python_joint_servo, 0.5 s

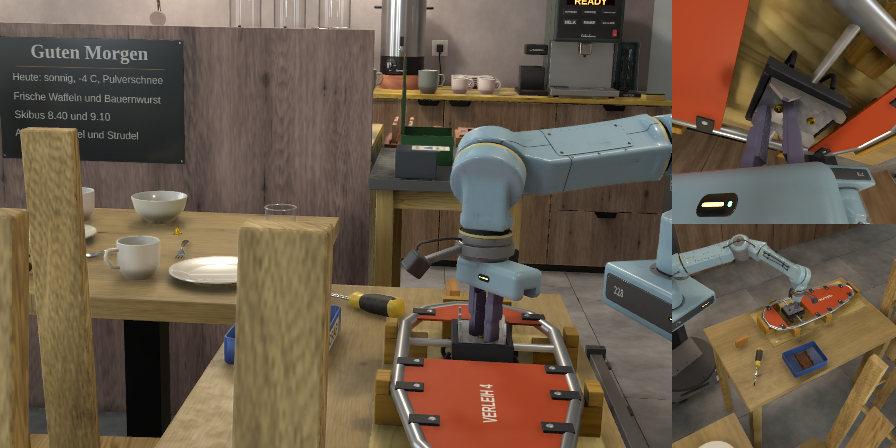R joints -59 75 -74 61 38 100 130, 619 361 73, 1 0 -100, 34 -94 0, 15. Torso joints 485. Base. Camera 1077 1417 445, -25 -95 -21, -97 25 2
arm.servo_j([-1.033, 1.305, -1.295, 1.071, 0.662, 1.752, 2.273])
arm.gripper.move(0.015)
torso.move(0.485)
base.move(0.000, 0.000, 0.000)

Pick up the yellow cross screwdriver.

arm.servo_j([-1.027, 1.270, -1.298, 1.053, 0.616, 1.789, 2.269])
